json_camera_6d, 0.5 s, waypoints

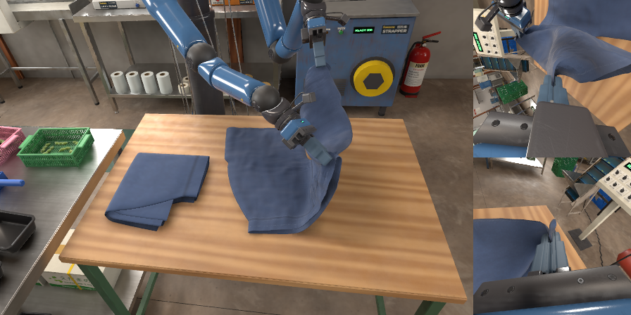R 224 2 837, 65 71 -26, -51 16 -85, 4. L 251 -281 1001, 9 99 -12, 22 10 97, 4. Base. Camera 786, -8 -74 -67
{"right": {"position": [0.224, 0.002, 0.837], "rotation": [0.558, -0.687, -0.464, -0.509, 0.158, -0.846], "gripper": 0.004}, "left": {"position": [0.251, -0.281, 1.001], "rotation": [-0.971, 0.113, 0.211, 0.222, 0.100, 0.970], "gripper": 0.004}, "base": [0.000, 0.000, 0.000]}

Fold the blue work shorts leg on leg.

{"right": {"position": [0.215, 0.022, 0.856], "rotation": [0.557, -0.689, -0.464, -0.511, 0.155, -0.845], "gripper": 0.002}, "left": {"position": [0.238, -0.255, 1.028], "rotation": [-0.971, 0.115, 0.210, 0.222, 0.103, 0.970], "gripper": 0.002}, "base": [0.000, 0.000, 0.000]}
